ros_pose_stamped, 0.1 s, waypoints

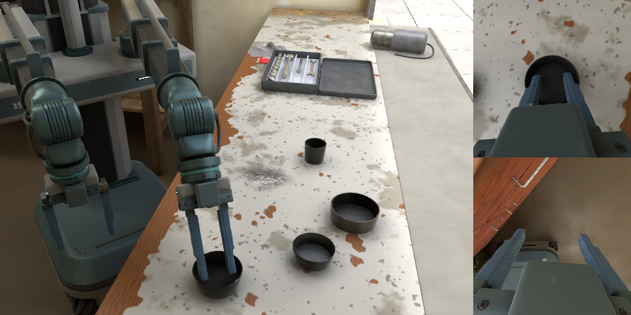R 620 -197 671, -1 0 -100, -11 -99 0, 80. L 861 -58 717, 57 -16 -81, -27 -96 0, 33. Camera 1272 -290 1217, -71 46 -53, 55 84 0
right_pose: {position: {x: 0.6195, y: -0.1975, z: 0.6713}, orientation: {x: -0.999, y: 0.053, z: 0.004, w: 0.002}}
right_gripper: {position: 0.0800}
left_pose: {position: {x: 0.8610, y: -0.0579, z: 0.7169}, orientation: {x: 0.942, y: -0.127, z: 0.307, w: 0.044}}
left_gripper: {position: 0.0328}

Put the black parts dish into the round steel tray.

right_pose: {position: {x: 0.6198, y: -0.1980, z: 0.6707}, orientation: {x: -0.999, y: 0.050, z: 0.002, w: 0.005}}
left_pose: {position: {x: 0.8612, y: -0.0578, z: 0.7163}, orientation: {x: 0.944, y: -0.127, z: 0.303, w: 0.046}}
left_gripper: {position: 0.0525}
